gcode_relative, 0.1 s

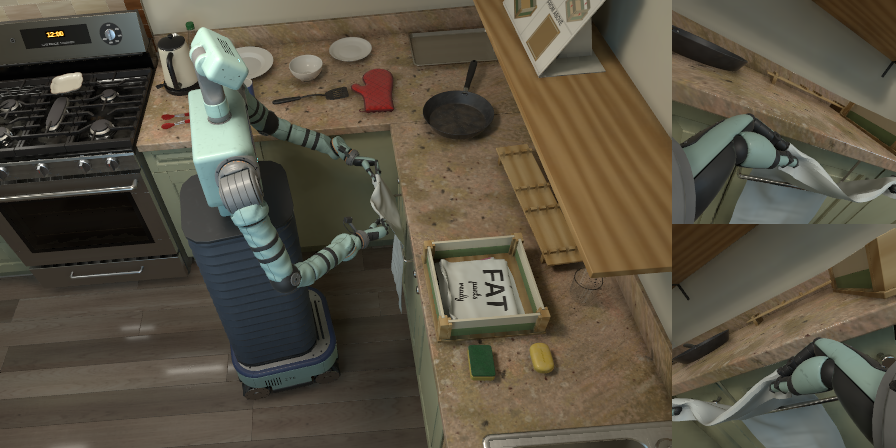R 446 -67 904, 39 87 -32, 91 -41 0, 0, tips 13 34 106, 18 41 105, 4 39 106. L 481 140 903, 9 -94 -32, -100 -10 0, 0, tips 13 -35 106, 18 -45 106, 4 -38 106. Base. Camera 110 -1339 2421, 9 65 -76, 97 -21 -7

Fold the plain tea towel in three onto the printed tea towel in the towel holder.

T1 G91 G1 X0.0 Y0.2 Z0.5
T2 G91 G1 X-0.2 Y0.3 Z0.5
